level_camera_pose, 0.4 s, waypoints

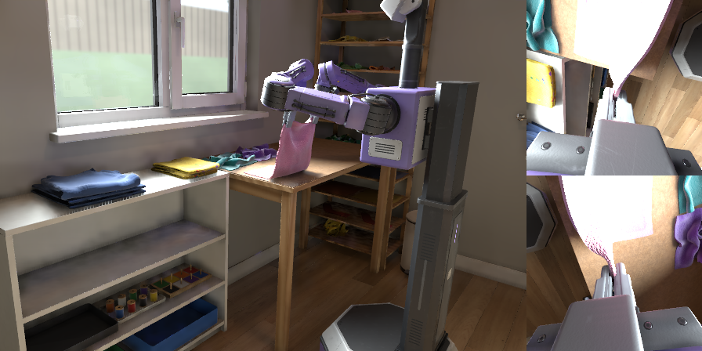R 224 228 1829, -19 97 16, -76 -25 60, 7. L 103 227 1675, -20 97 16, 76 25 -60, 6. Base. Camera 1243, 1 25 97, 100 -3 0
R556557707481597516424475560007 L526557669480597516576525440006 B500500500

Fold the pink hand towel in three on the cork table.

R562566702486598511423482561006 L532566664485598511577518439006
